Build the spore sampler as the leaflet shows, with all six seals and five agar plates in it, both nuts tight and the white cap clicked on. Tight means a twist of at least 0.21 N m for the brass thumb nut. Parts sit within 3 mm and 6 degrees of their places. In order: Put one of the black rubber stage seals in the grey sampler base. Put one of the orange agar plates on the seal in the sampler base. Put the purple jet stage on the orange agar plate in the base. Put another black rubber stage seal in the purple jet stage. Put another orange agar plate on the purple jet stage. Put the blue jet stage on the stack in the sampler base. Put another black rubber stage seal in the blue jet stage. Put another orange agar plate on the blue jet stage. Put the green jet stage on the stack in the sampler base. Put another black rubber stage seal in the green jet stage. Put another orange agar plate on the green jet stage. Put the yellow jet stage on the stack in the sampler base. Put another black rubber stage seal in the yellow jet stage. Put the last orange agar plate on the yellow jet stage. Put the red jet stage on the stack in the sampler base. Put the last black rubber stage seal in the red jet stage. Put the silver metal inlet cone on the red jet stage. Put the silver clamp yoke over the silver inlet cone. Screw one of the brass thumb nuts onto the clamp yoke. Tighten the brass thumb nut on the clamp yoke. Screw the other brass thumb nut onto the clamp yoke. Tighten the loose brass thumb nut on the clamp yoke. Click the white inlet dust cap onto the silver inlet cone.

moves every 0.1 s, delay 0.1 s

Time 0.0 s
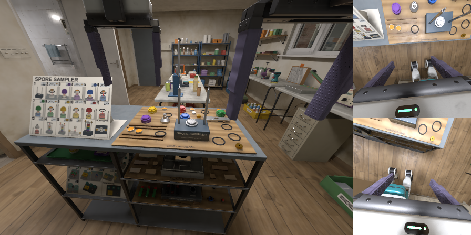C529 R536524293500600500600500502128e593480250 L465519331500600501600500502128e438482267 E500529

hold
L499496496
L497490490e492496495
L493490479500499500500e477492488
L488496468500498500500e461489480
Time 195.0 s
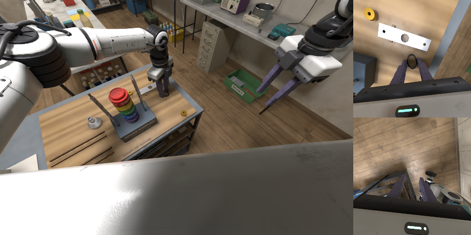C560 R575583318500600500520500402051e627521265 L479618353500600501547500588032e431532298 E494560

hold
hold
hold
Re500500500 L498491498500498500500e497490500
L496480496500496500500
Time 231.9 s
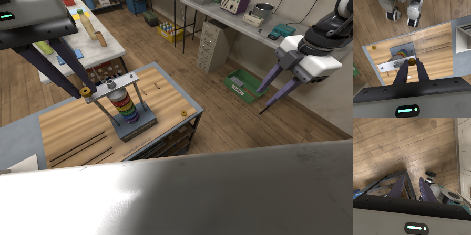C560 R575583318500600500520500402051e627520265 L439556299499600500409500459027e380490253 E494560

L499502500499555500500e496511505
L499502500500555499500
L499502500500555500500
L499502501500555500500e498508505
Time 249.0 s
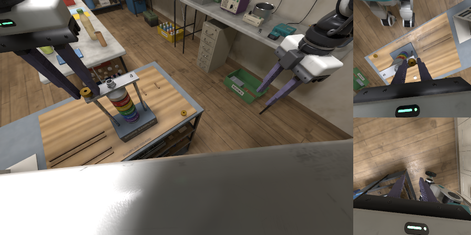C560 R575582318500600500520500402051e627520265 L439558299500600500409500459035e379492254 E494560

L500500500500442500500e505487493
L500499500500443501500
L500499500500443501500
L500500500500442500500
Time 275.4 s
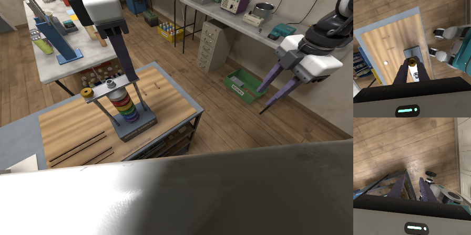C560 R575583318500600500520500402051e627520265 L463557317500600500547500412027e415469262 E494560

L500500500500500500495
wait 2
L500500500500523500500
L500500500500546500500
L500500500500554500500
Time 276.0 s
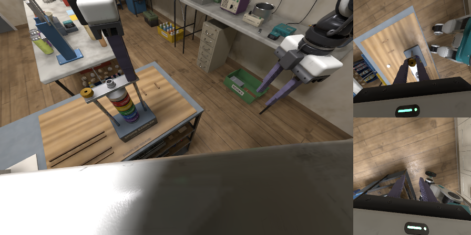C560 R575583318500600500520500402051e627520265 L463557317500600500524500403027e414470263 E494560

L500500500500554500500
L500500500500554500500
L500500500500554499500e489513508
L500500500499554499500
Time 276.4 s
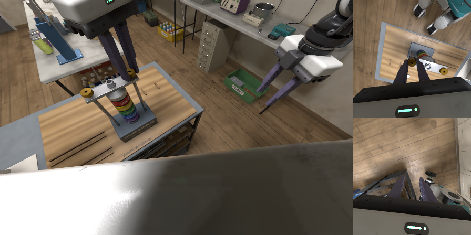C560 R575583318500600500520500402051e627520265 L463558317500600500444500417027e407477268 E494560

L500500500500554500500
L500500500500553500500
L500500500500553500500
L500500500500554500500e494512506
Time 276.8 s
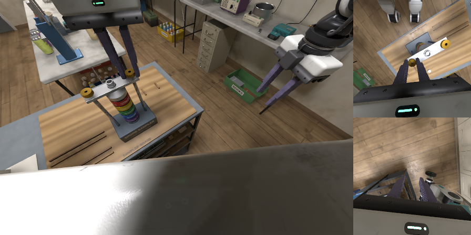C560 R575583318500600500520500402051e627520265 L463558317500600500403500474027e403484272 E494560

L500500500500554500500
L500500500500554500500
L500500500500554500500
L500500500500554500500e496510505
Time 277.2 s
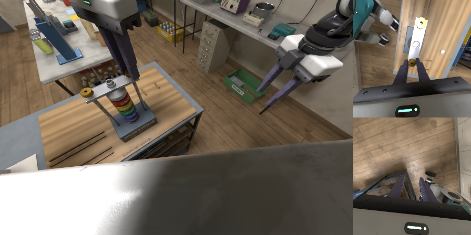C560 R575582318500600500520500402051e627520265 L463557317500600500422499563027e401489275 E494560

L500500500499554500500
L500500500499554500500
L500500500500554500500
L500500500500554500500e497510504
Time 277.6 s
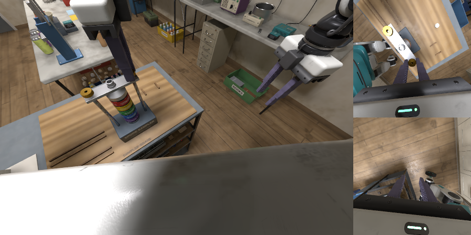C560 R575583318500600500520500402051e627520265 L463558317500600500494500600027e399495278 E494560

L500500500499554500500
L500500500499554500500
L500500500500554500500e499509504
L500500500500554500500
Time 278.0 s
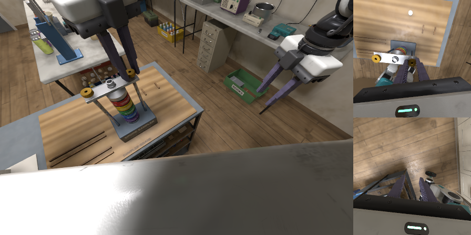C560 R575583318500600500520500402051e627520265 L463558317500600500570500572027e398500280 E494560

L500500500500554500500
L500500500500554500500e500509504
L500500500500554500500
L500500500500554500500
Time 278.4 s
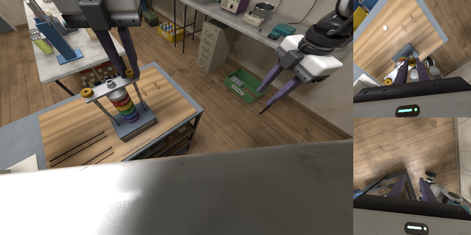C560 R575583318500600500520500402051e627520265 L463558317500600500600500497027e398504282 E494560

L500500500500550500510e501506503
L500500500500531500508
hold
hold
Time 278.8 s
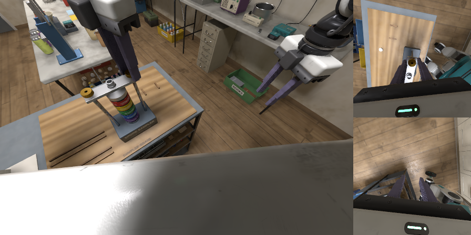C560 R575583318500600500520500402051e627520265 L463558317500600500582500442037e398507283 E494560

L500500500500496500500
L500500500500477500500
L500500500500456500500
L500500500500447500500
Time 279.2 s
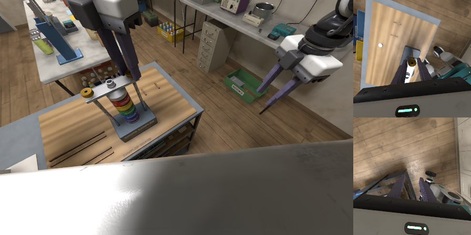C560 R575583318500600500520500402051e627520265 L463558317500600500593500464035e398507283 E494560

L500500500499446500500e501489496
L500500500499446500500
L500500500500446500500
L500500500501446500500
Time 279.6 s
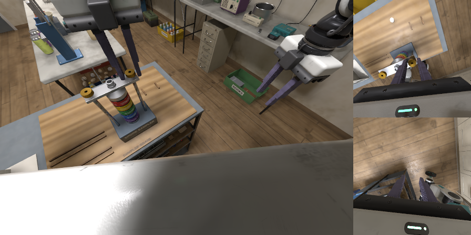C560 R575583318500600500520500402051e627520265 L463558317500600500589500545035e398503281 E494560

L500500500501447500500e500488494
L500500500500447500500
L500499500500446500500
L500500500500446499500
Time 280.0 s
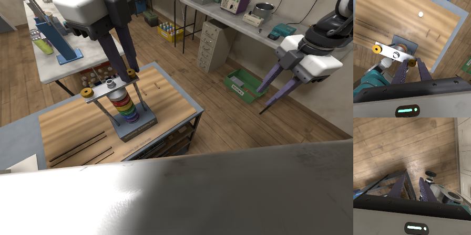C560 R575583318500600500520500402051e627520265 L463558317499600500528500596035e398498279 E494560

L500500500500446499500e502487493
L500500500500446500500
L500499500500446500500
L500500499500446500500
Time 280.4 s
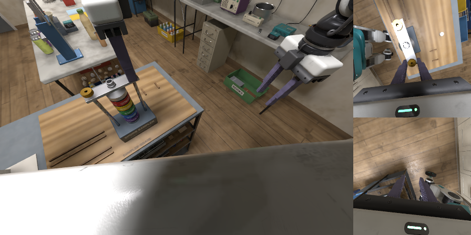C560 R575582318500600500520500402051e627520265 L463558317500600500448500585035e400493277 E494560

L500500500500446500500e505486493
L501500500500447500500
L500499500500446500500
L500500500500446501500
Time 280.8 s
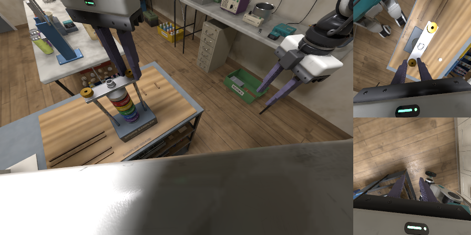C560 R575582318500600500520500402051e627520265 L463558317500600500402500519035e401487274 E494560

L500500500500446501500
L500500500500446500500e508484491
L500500500501447500500
L500499500500447500500
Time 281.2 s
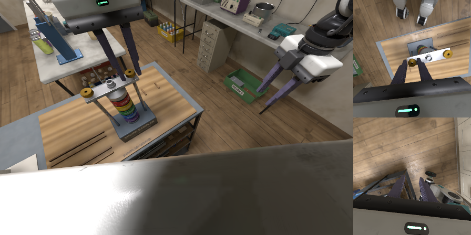C560 R575583318500600500520500402051e627521265 L463558317500600500420500440035e404482271 E494560

L500500500500446500500
L500500500500446500500
L500500499500446500500e515484489
L500499500500446500500
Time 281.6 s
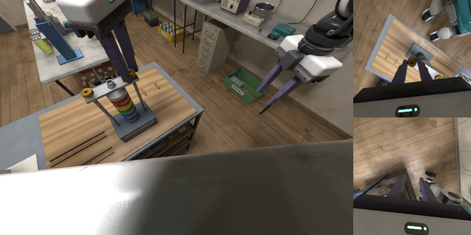C560 R575583318500600500520500402051e627520265 L463558317500600500490500400035e409476267 E494560

L500499500500450501488
L500500500500470500500
L500500500500490500500
hold
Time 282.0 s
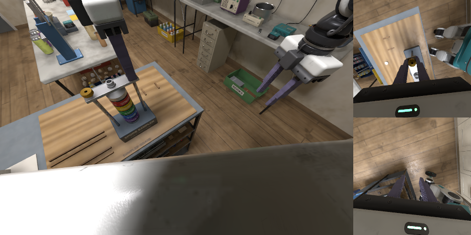C560 R575583318500600500520500402051e627520265 L463557317500600500547500412027e415470263 E494560

hold
L500500499500500500495
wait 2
L500500499500524500500
L500500499499547500500
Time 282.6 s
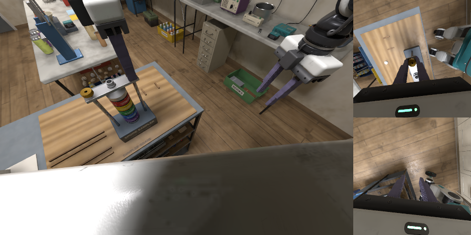C560 R575583318500600500520500402051e627520265 L463557317500600500543500410027e415470262 E494560

L500500499499554500500
L500501500500554500500
L500501500500554499500
L500501500500554499500
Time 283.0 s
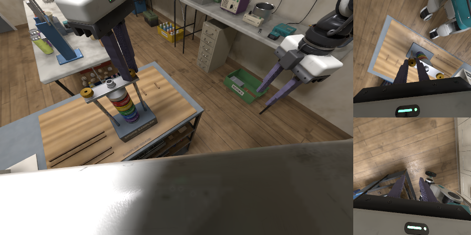C560 R575583318500600500520500402051e627520265 L463557317499600500463500407027e409476267 E494560

L500501500500554500500e491513508
L500500500500554500500
L500500500500554500500
L500500500500554500500
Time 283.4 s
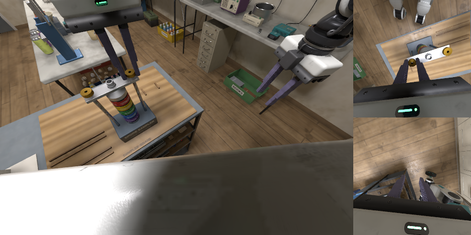C560 R575583318500600500520500402051e627520265 L463557317500600500411500455027e404482271 E494560

L500500500500554500500e494512507
L500501500499554500500
L500501500499554500500
L500501500500554500500e495512505
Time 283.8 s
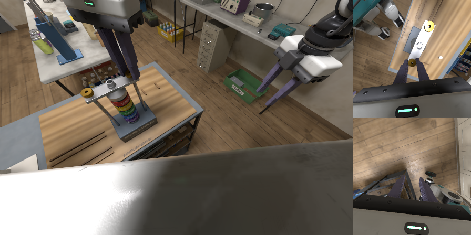C560 R575583318500600500520500402051e627520265 L463558317499600500411499545027e401489275 E494560

L500501500500554499500
L500501500499553500500
L500500500499554500500e498511506
L500500500500554500500
